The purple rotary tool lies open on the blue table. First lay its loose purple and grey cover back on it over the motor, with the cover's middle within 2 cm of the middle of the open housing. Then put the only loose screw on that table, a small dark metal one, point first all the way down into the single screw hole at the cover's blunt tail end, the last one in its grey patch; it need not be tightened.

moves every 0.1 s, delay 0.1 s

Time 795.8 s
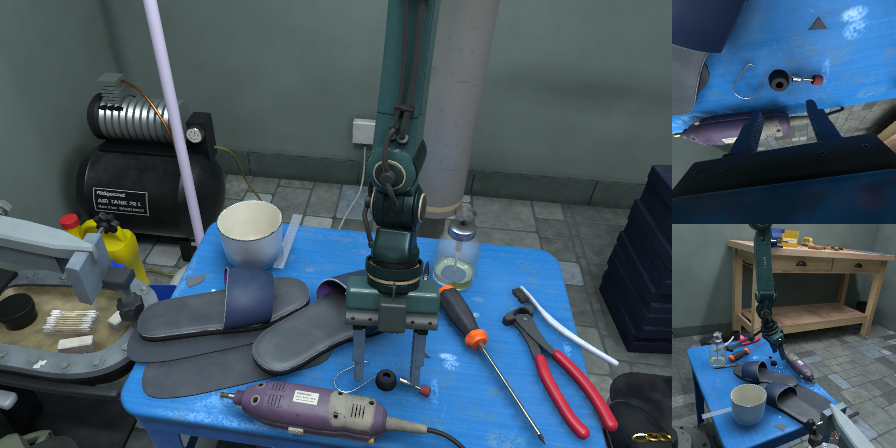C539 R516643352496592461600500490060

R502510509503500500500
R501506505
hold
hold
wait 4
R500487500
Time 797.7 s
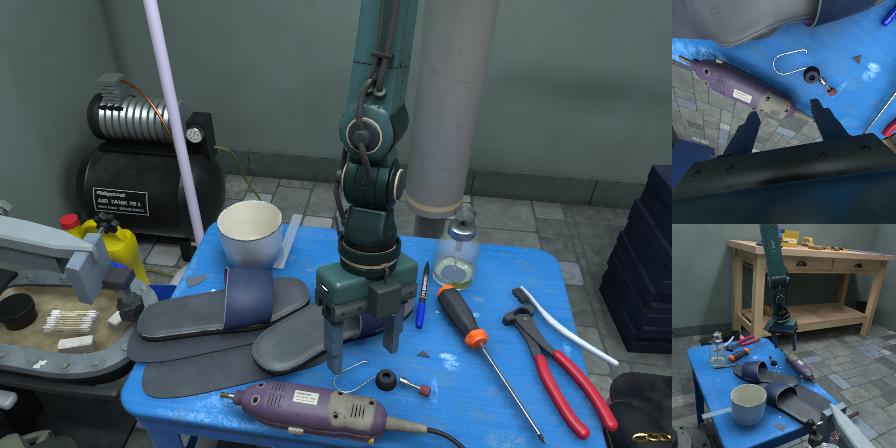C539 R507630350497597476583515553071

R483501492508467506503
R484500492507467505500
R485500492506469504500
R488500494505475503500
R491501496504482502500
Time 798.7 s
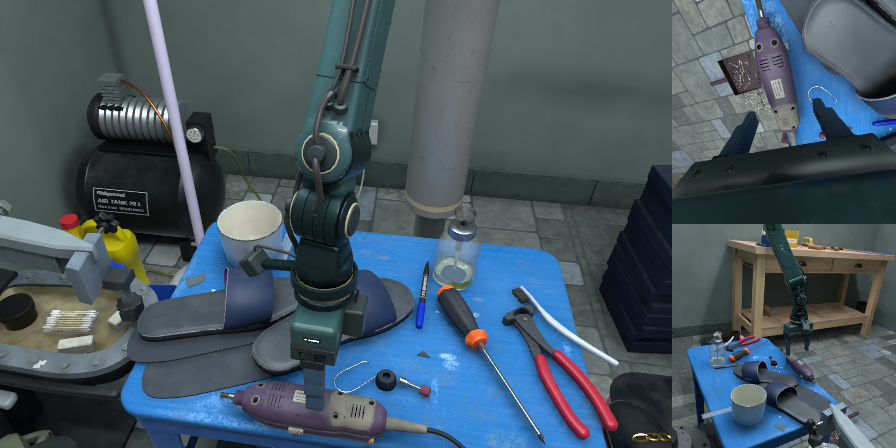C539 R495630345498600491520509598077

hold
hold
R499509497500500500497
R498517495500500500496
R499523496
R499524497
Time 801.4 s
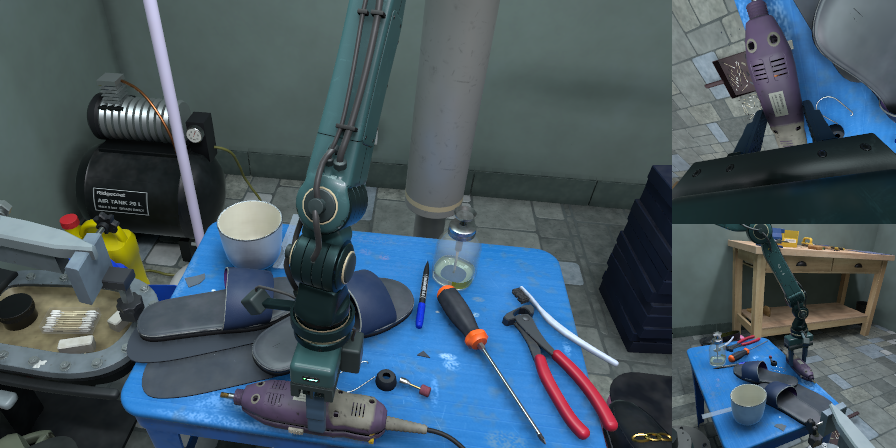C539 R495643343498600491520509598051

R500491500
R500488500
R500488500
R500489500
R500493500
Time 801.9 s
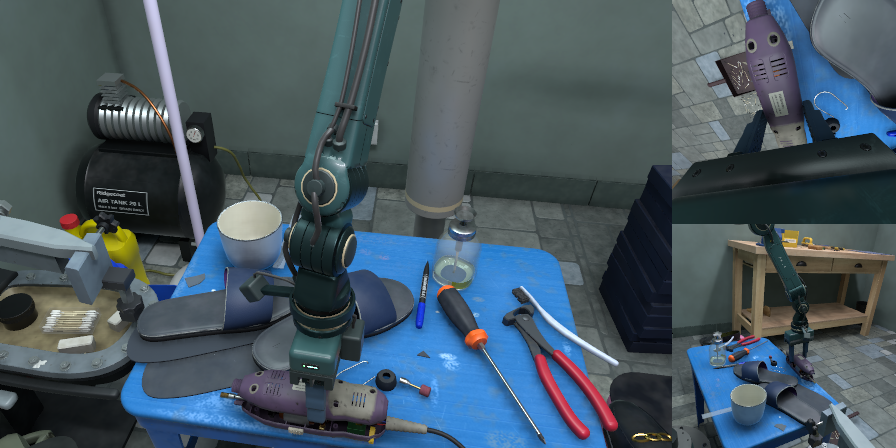C539 R495638343498600491520509598051

hold
hold
hold
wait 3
R503499507
R507498513
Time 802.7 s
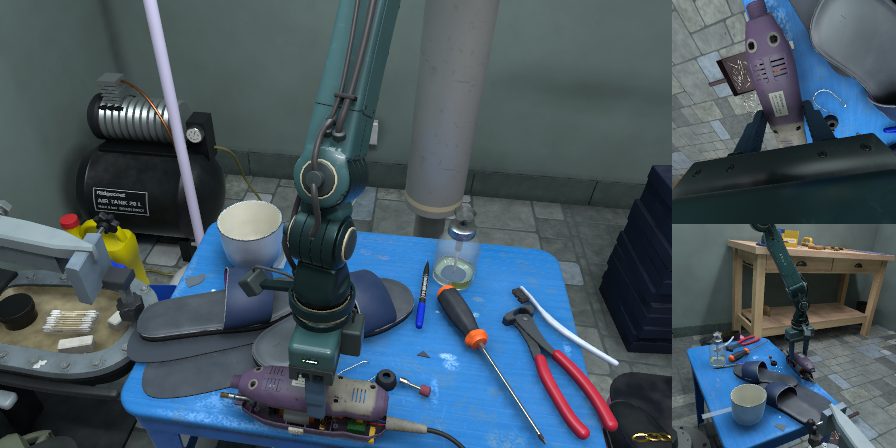C539 R495636343498600491520509598051

R509498516
R509497516
R509497517
R508498516
R508498515
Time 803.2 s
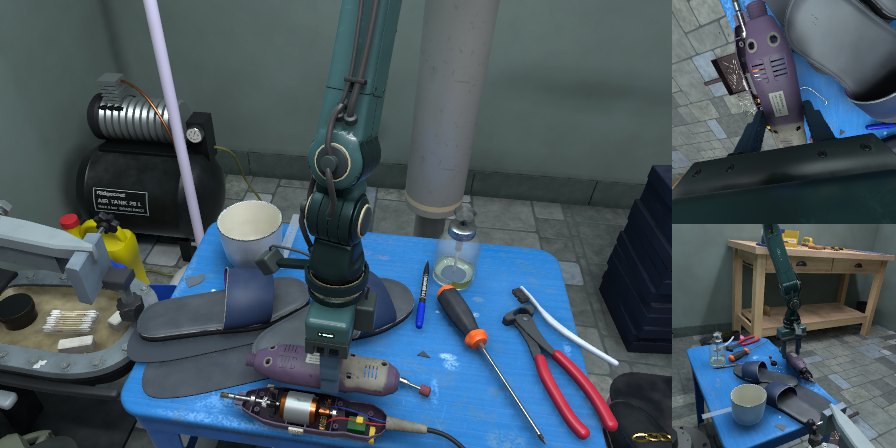C539 R499635351498600491520509598051

R507498513
R504498508
hold
hold
hold
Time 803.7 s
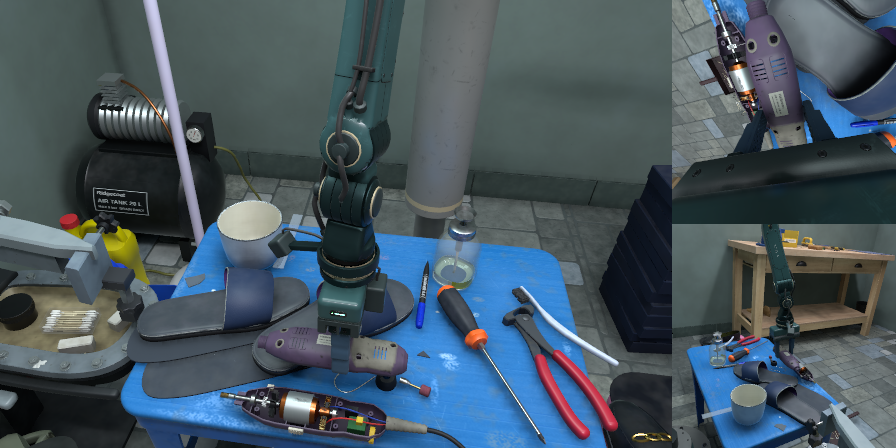C539 R502634356498600491520509598051

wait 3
R501490506500501500500
R501480514500502500500
R501475522501504500500
R502475531501505500500
R504483540501505500500
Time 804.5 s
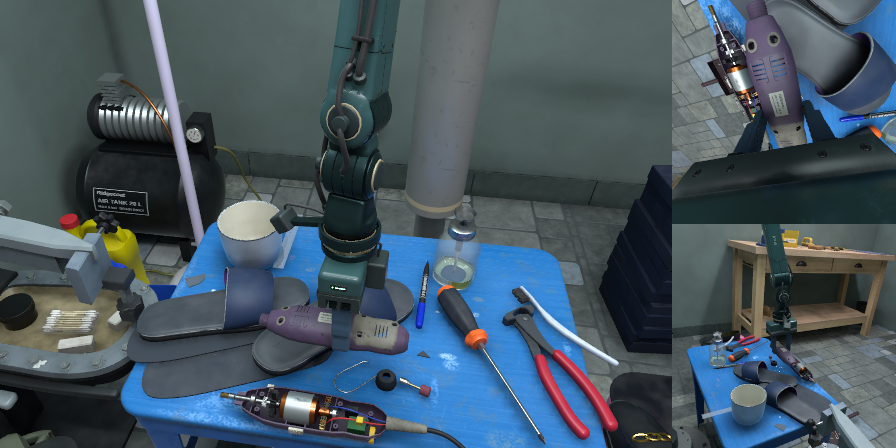C539 R503627362498600492523509597051

R506493547501506500500
R507498551501506500500
R507500552501505500500
R507501551501505500500
R507501551501506500500
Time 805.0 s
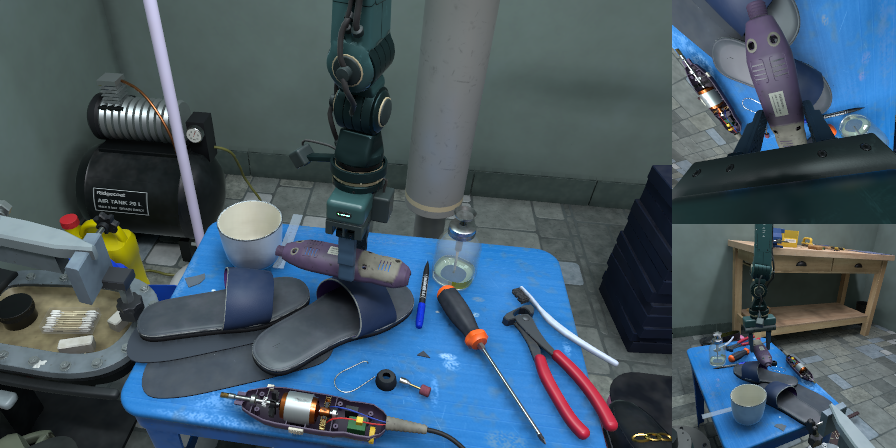C539 R506622387497600493533508594051

R507501552501506500500
R507503551501505500500
R507507548501504500500
R506513543501504501500
R505522531501503501500
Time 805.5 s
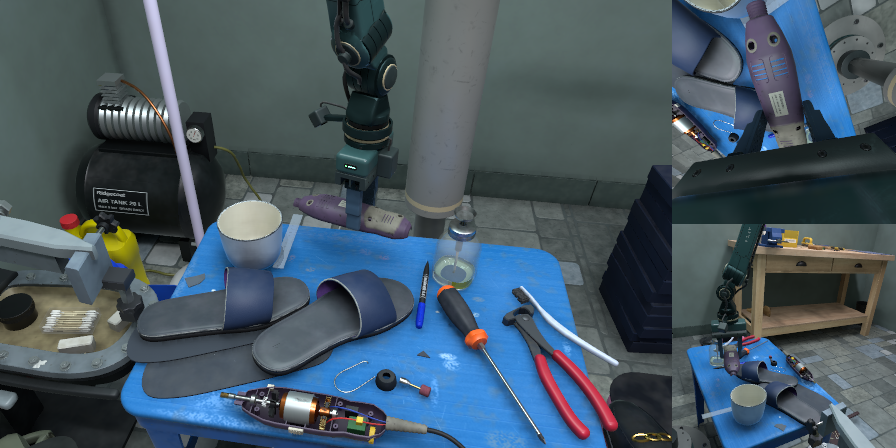C539 R510625417496600494543507590051

R503529521501502500500
R501533512
R501533507
R501532504
R500529503
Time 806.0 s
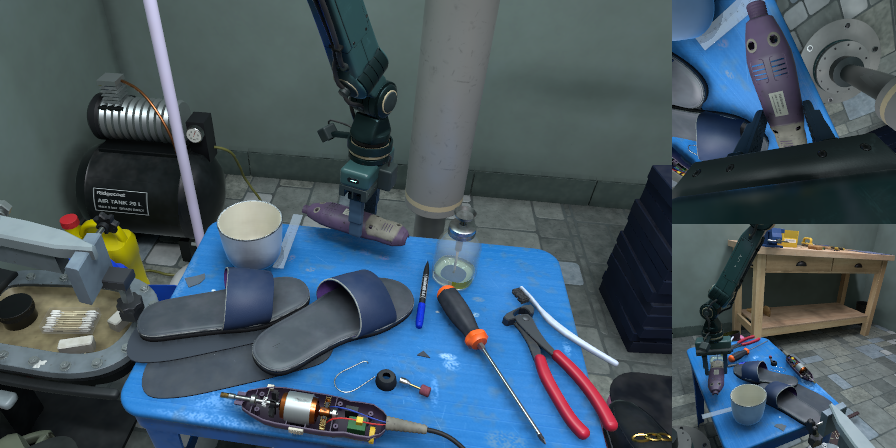C539 R512640425496600496545506589051

R500522502
R500514501
R500508500
R500504499
hold
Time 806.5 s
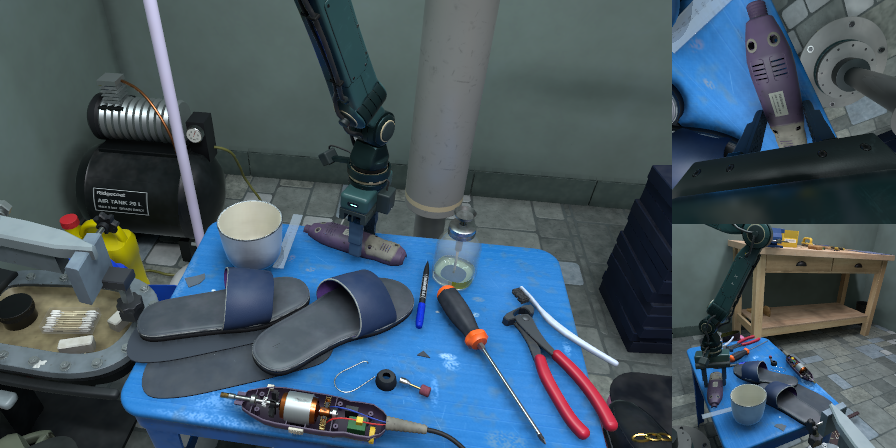C539 R512650426496600496545506589051

R500501500
hold
hold
hold
R500500500
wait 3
R500500500500500500510
R500500500500500500508
hold
hold
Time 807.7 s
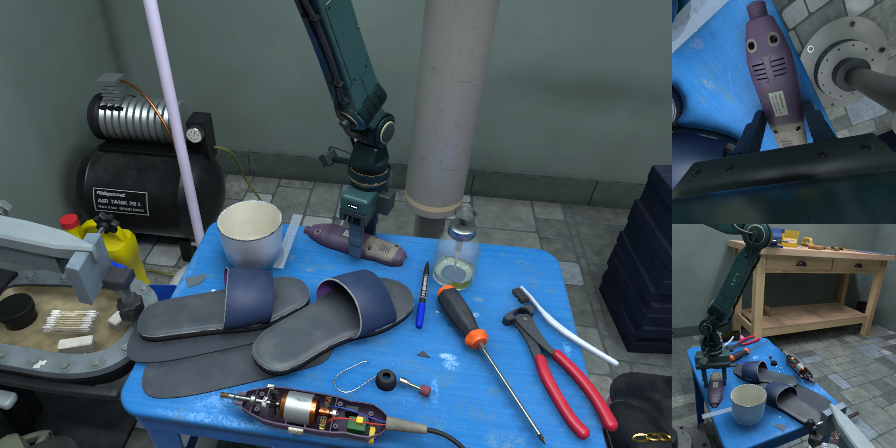C539 R512651426496600496545506589061

hold
hold
R500498500500500500512
R500494500
R500489500499500500516
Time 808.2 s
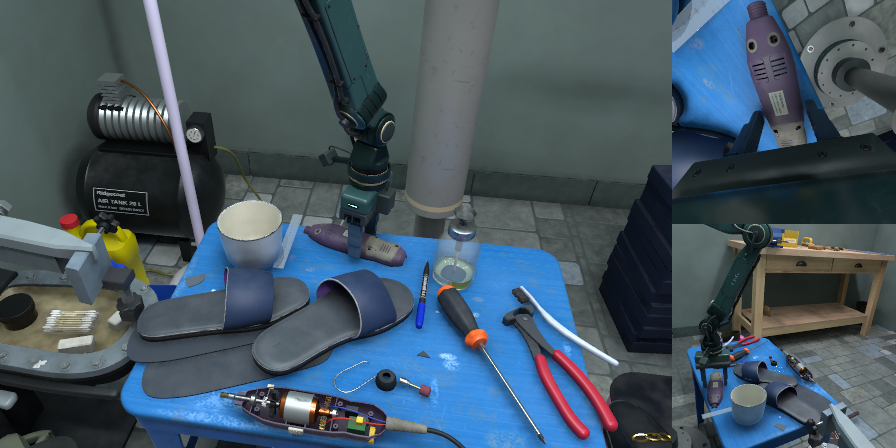C539 R512650426496600496545506589059

R500484501498500501500
R499485503496500502500
R499492505493500502500
R499498505491500503500
R499500505492500503500
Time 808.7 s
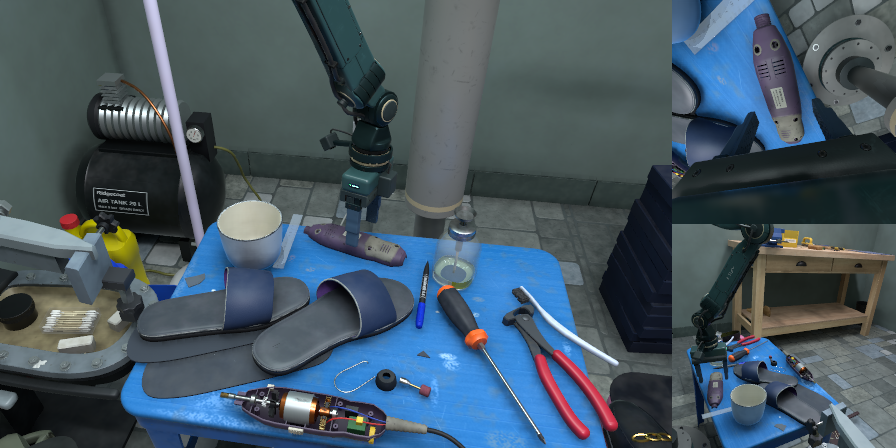C539 R511644428492599486545516588075

R499500504495500502500
hold
hold
hold
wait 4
R500489497
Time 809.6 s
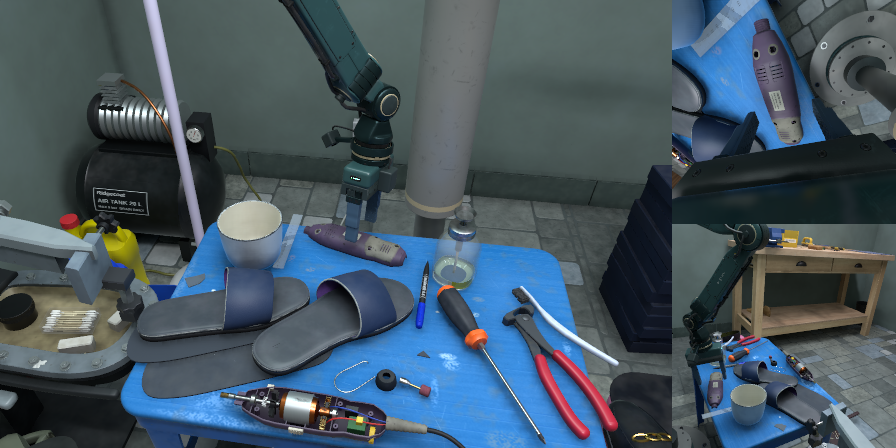C539 R511644429491598482544521587075

R499476494500499500500
R499467491500498500500
R498464487500497500500
R496467475501496500500
R494474463501496500500
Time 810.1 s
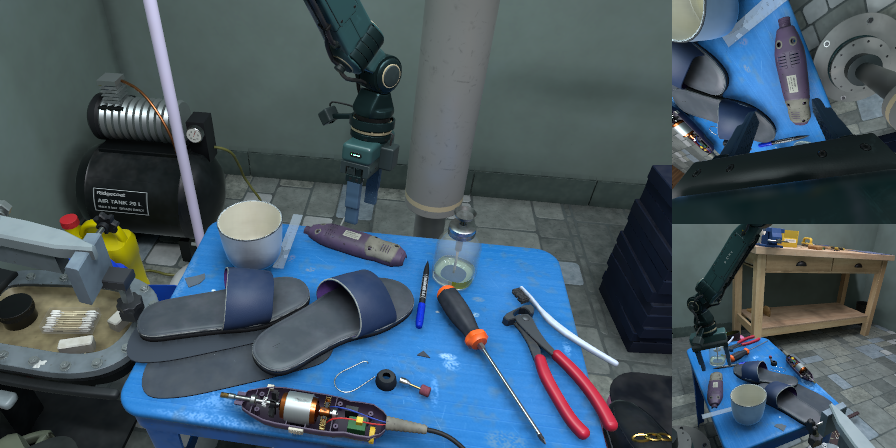C539 R510629424491598481541520589075

R493485452501495500500
R492496445501494499500
R491501442500494499500
R491502443500494500500
R491502442501495500500
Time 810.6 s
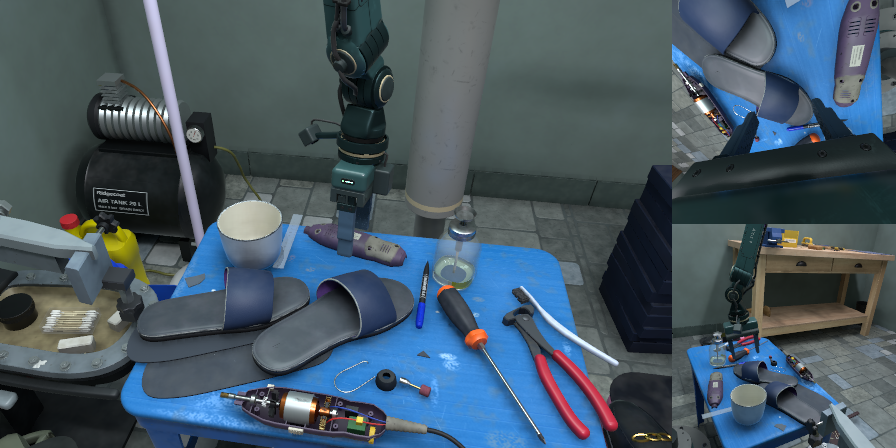C539 R506624396494598482532519593075

R491502443501495500500
R491502443500494500500
R492504444500494500500
R493509449500496499500
R493515454500497500500
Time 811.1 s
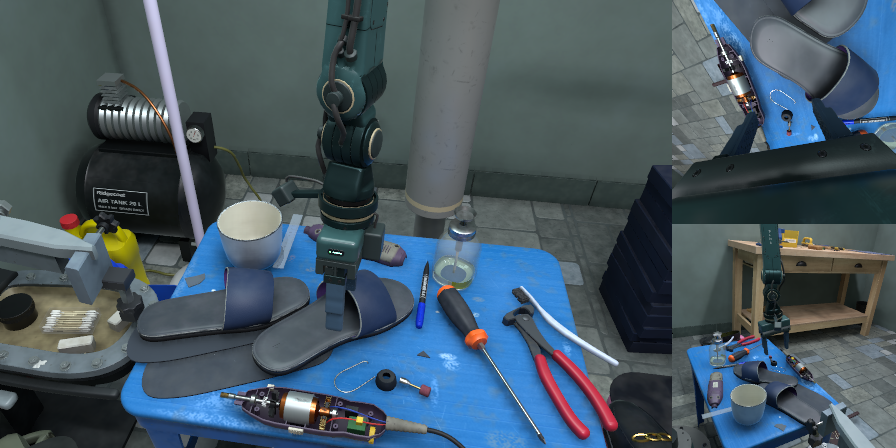C539 R501626365496598483523517596075

R494522461500498500500
R495526468
R496524476
R497518484
R498509492
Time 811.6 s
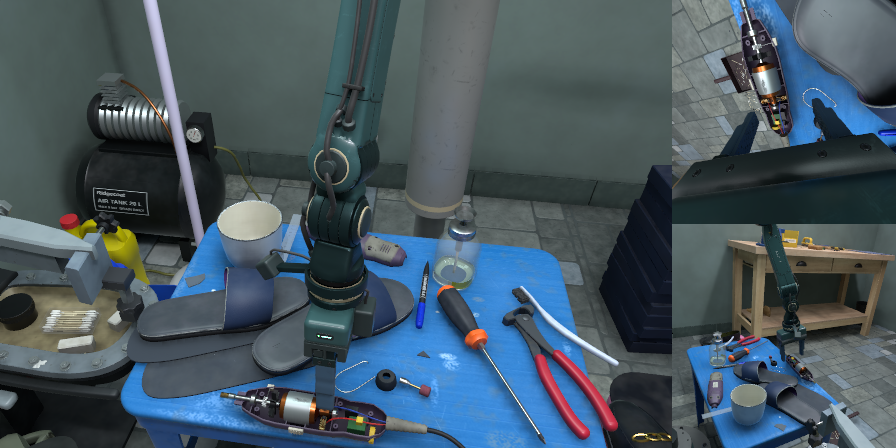C539 R498639347497599484520517596075

R500502497
hold
R500500500
hold
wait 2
R499500499499500496500
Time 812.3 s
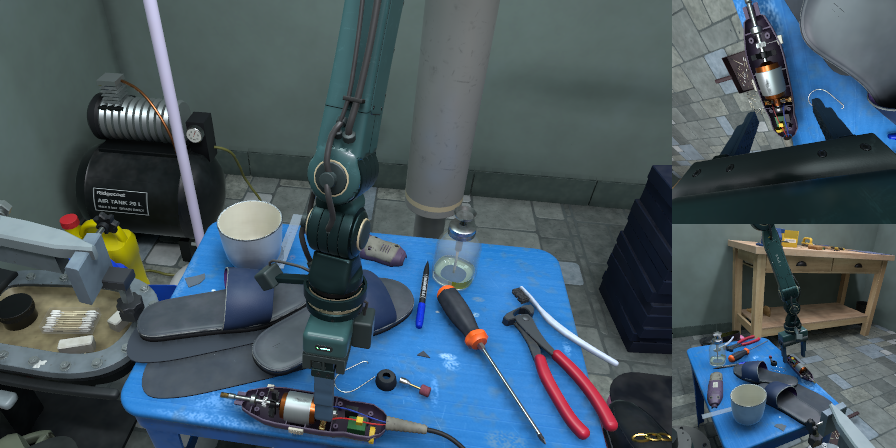C539 R498639346497599483520517596075

R499500497498500491500
R498500496497500486500
R498501495496500482497
R498500494496500481500
R498500494496500482500
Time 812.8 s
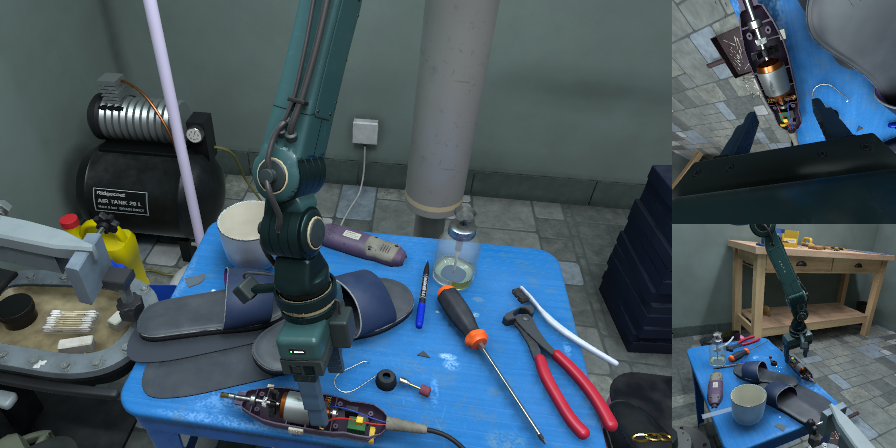C539 R497639344519596478525517595073

R498503495497500485497
R499508498498500490500
R500512500499500495497
R500514500499500498500
R500514500
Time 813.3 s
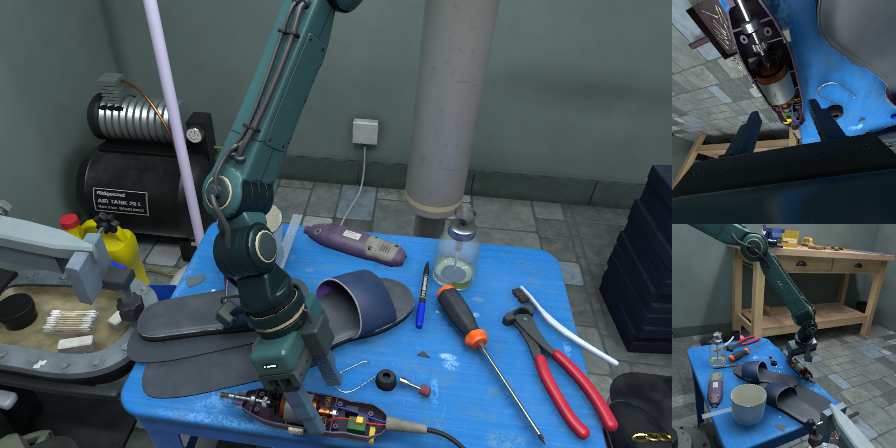C539 R496643342537589475528515595066

R500512499
R499508499
R500505500
hold
R500501500
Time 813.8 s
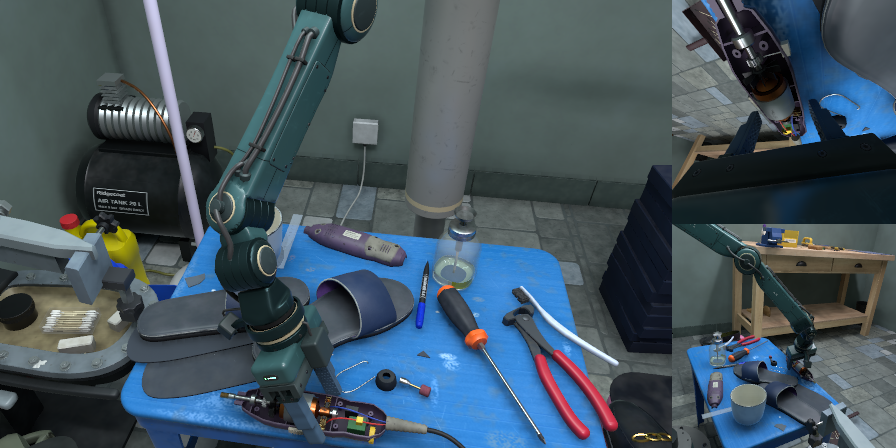C539 R496648342537589474528516595066

hold
hold
hold
R500500500500500500491
hold
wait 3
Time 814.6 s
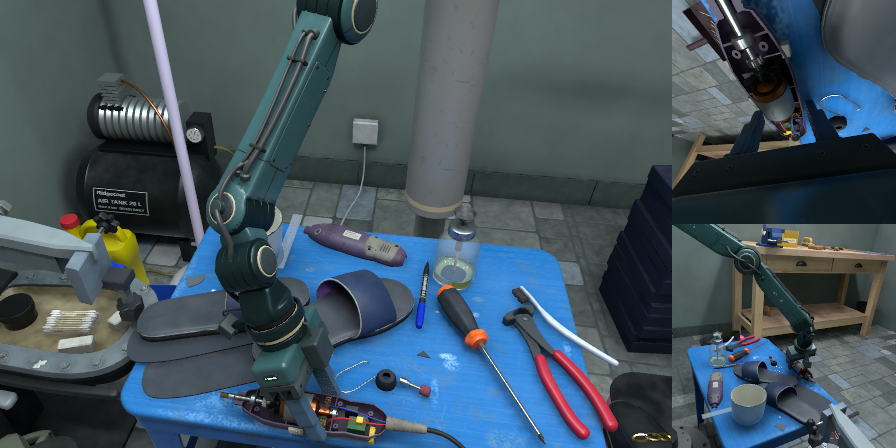C539 R496648342537589474528516595057

hold
R500500500500500500460
R500500500500500500460
R500500500500500500490
R500500500500500500490
R500500500500500500490
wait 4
R500498500
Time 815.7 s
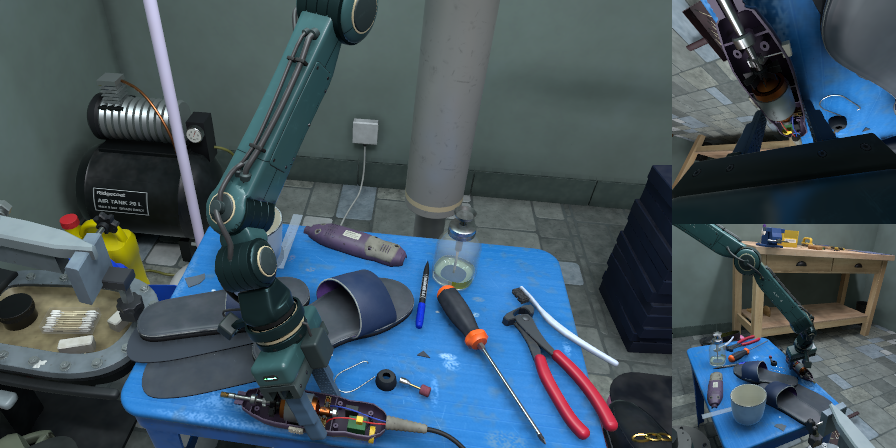C539 R496648342537589474528516595053

R500496500
R500493499
R499491499
R499491499
R499489500
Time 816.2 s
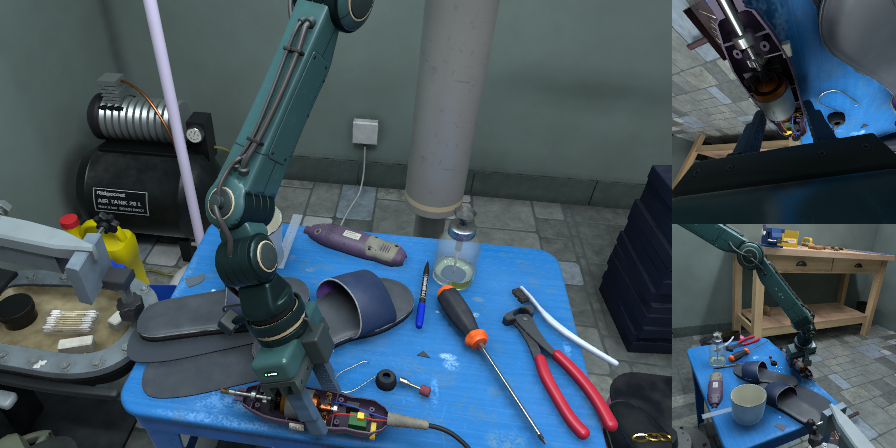C539 R497646342537589475528515595053

R499488500
R499489500
hold
R500497499
hold
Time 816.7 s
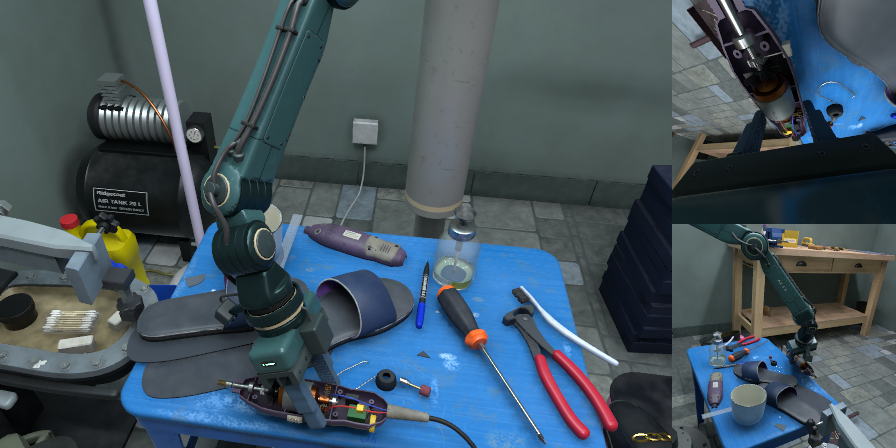C539 R496642342537589474528516595053

hold
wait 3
R499493500
R499486500
R499483500
R500484500
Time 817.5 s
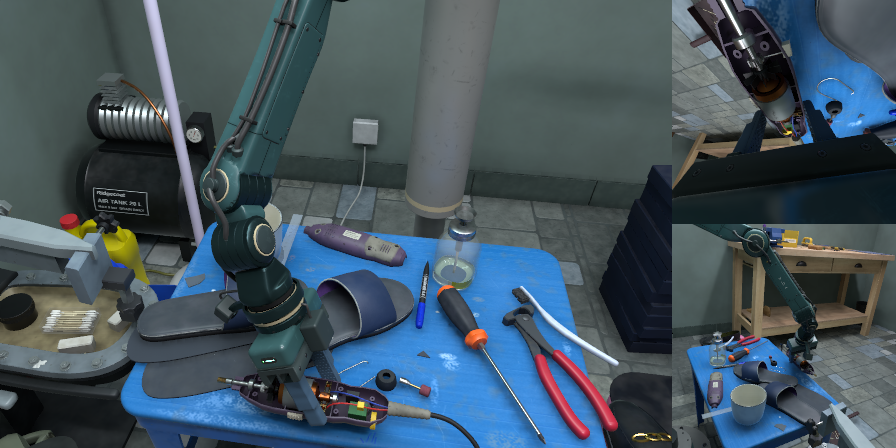C539 R496639342537589474528516595053

R500484500
R500484500
R499484500
R499486500
R500491500
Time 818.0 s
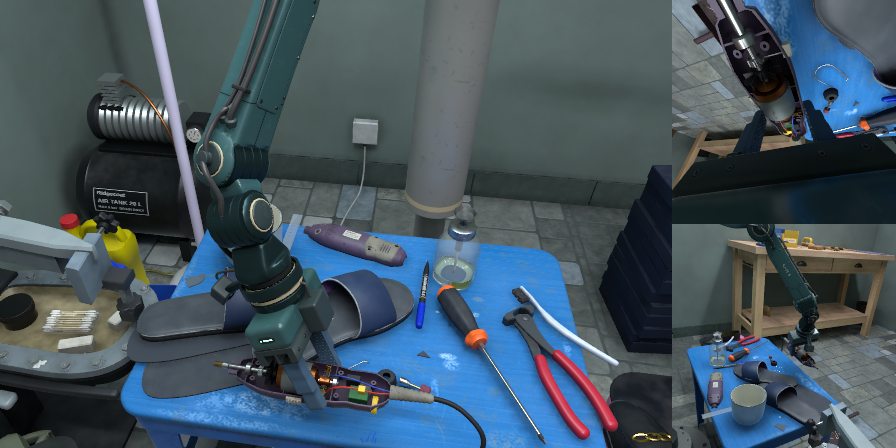C539 R496631342537589474528516595053

hold
hold
hold
hold
hold
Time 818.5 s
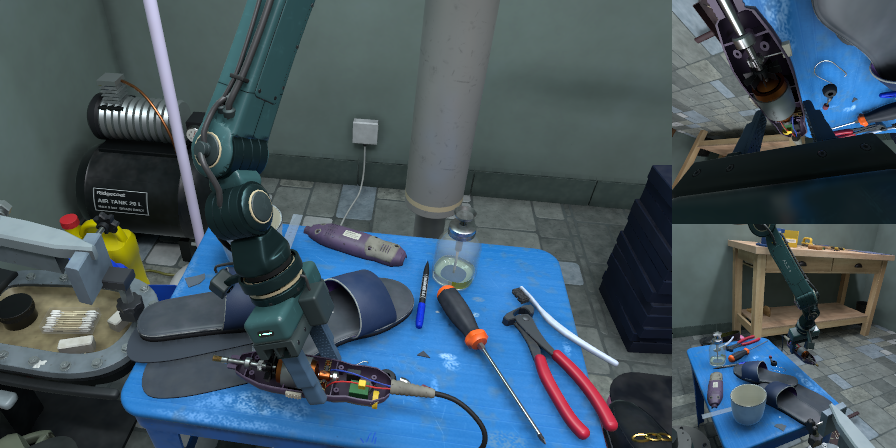C539 R496629342537589474528516595053

hold
R500498501
R500498503
R501499505
R501499506
R501499505
R501498505
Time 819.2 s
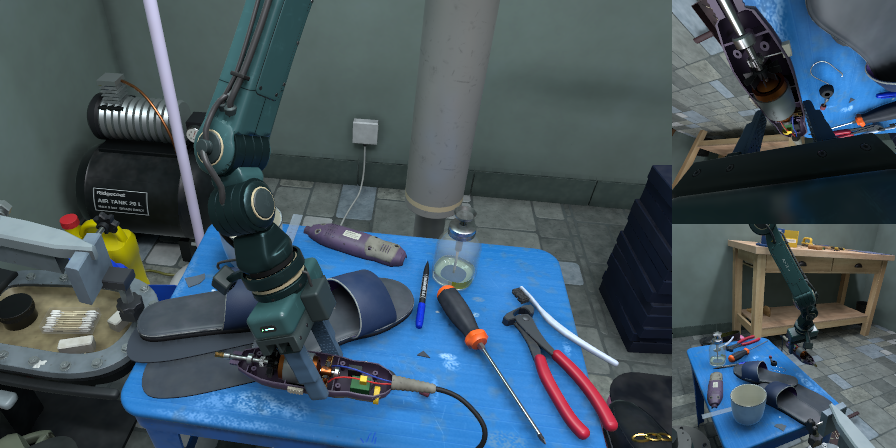C539 R497629344537589474528516595053

R502498506
R502498506
R501499505
R501499505
R502499506
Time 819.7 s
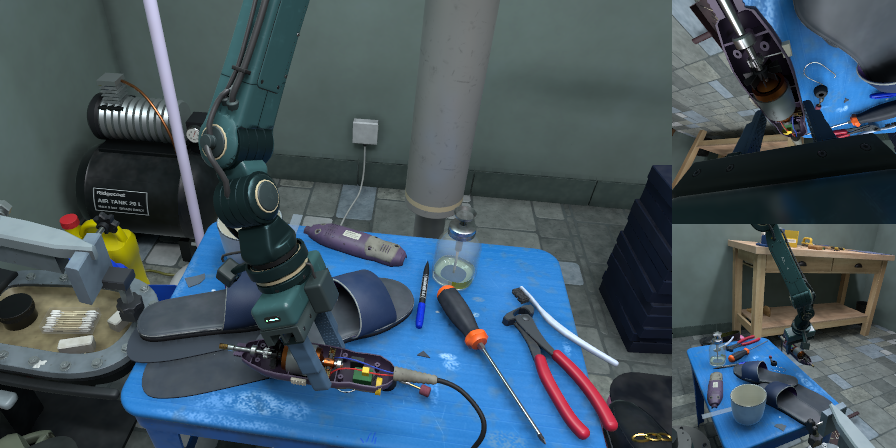C539 R498629347537589474528516595053

R502498506
R501498505
R501498505
R502499506
R502499506
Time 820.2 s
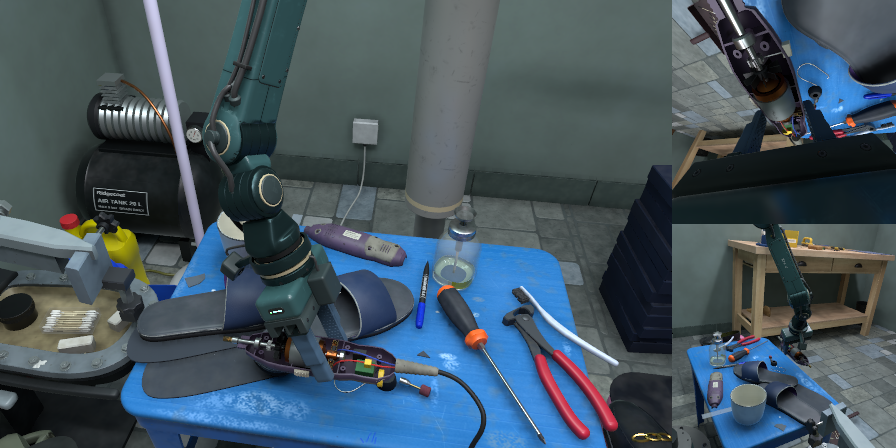C539 R499629350537589474528516595053

R501498506
R501498505
R502499506
R502499506
R501498505
